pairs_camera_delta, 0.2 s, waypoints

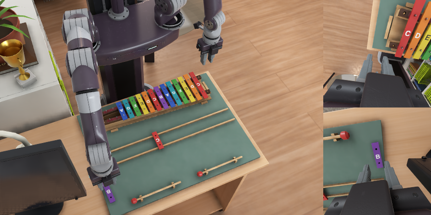R -191 263 1161, -3 58 82, -90 34 -27, 36. L 194 -205 1436, -2 56 83, -92 33 -24, 25. Base. Camera 1189, 1 -56 -83

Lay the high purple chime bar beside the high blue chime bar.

R: position x=+0 y=+18 z=+9 rotation rx=-1.2 ry=-0.5 rz=-0.2 grip=-1 | L: position x=+0 y=+0 z=+0 rotation rx=-0.2 ry=+0.3 rz=+0.1 | base forward=+1 left=+1 turn_left=+0.0
